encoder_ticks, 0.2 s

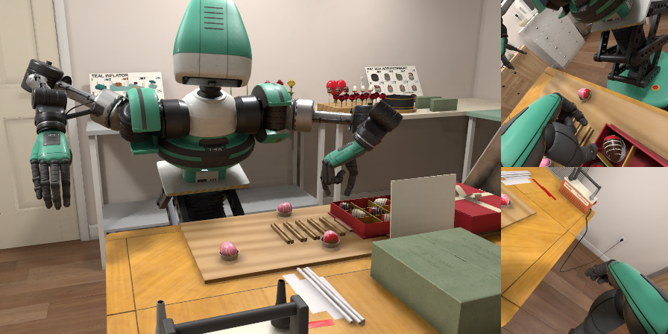R joints 68 128 -44 130 106 -47 15, 428 -415 135, 0 0 -100, 100 0 0, 96, tips 15 -12 123, 21 106 124, 4 106 125, -13 107 122, -28 104 102. L joints 101 61 -71 95 124 -97 -80, 492 229 84, 0 0 -100, 49 87 0, 19, tips 15 -23 125, 15 -70 126, 7 -43 74, -10 -40 66, -21 -39 60. Torso joints 99. Base. Camera 1442 -349 435, -91 33 -25, 34 94 -1
2824,3502,1549,3528,3259,1515,2216,96,15,-12,123,21,106,124,4,106,125,-13,107,122,-28,104,102,3192,2745,1236,3133,3454,949,1135,19,15,-23,125,15,-70,126,7,-43,74,-10,-40,66,-21,-39,60,99,0,0,2048

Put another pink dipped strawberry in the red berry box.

2823,3501,1548,3528,3259,1516,2216,96,15,-12,123,21,106,124,4,106,125,-13,107,122,-28,104,102,3187,2672,1240,3178,3459,895,1079,18,15,-23,125,15,-70,126,7,-43,73,-10,-41,66,-21,-39,59,100,0,0,2048
